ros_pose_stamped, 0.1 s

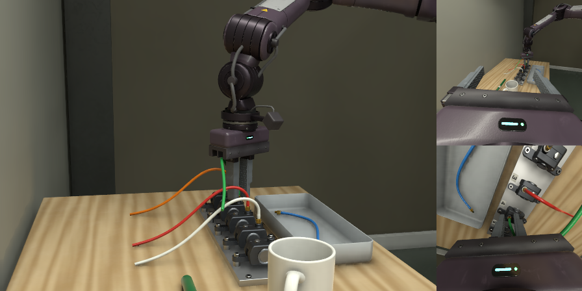R 542 -215 67, 0 0 -100, 90 44 0, 19. L 501 337 318, 35 -93 -7, -93 -34 -16, 110. Base. Camera 844 664 333, -28 -94 -19, -96 28 1
right_pose: {position: {x: 0.5425, y: -0.2154, z: 0.0675}, orientation: {x: -0.527, y: -0.850, z: -0.001, w: 0.001}}
right_gripper: {position: 0.0190}
left_pose: {position: {x: 0.5007, y: 0.3375, z: 0.3181}, orientation: {x: 0.565, y: -0.464, z: 0.591, w: 0.341}}
left_gripper: {position: 0.1100}
base: {forward: 0.0000, left: 0.0000, turn_left: 0.000}

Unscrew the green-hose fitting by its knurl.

right_pose: {position: {x: 0.5425, y: -0.2156, z: 0.0676}, orientation: {x: -0.680, y: -0.733, z: 0.000, w: 0.000}}
right_gripper: {position: 0.0445}
left_pose: {position: {x: 0.5004, y: 0.3377, z: 0.3183}, orientation: {x: 0.564, y: -0.465, z: 0.591, w: 0.341}}
base: {forward: 0.0001, left: 0.0000, turn_left: 0.000}
